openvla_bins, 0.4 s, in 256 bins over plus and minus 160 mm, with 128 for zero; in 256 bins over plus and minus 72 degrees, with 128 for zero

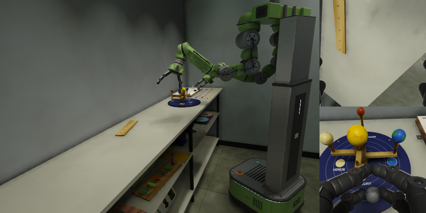R 340 -178 1712, -66 55 51, 46 -25 85, 0, tips 19 -7 146, 18 6 146, -18 15 147, -18 -16 147. L 61 -126 1211, -38 93 0, 93 38 4, 126, tips 18 74 147, 18 -74 147, -18 -74 147, -18 74 147. Base. Camera 437, -7 -96 -25

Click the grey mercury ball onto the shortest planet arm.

121 129 129 128 128 128 0 128 128 128 128 128 128 128 128 128 128 128 128 128 128 128 128 128 128 255 128 128 128 128 128 128 128 128 128 128 128 128 128 128 128
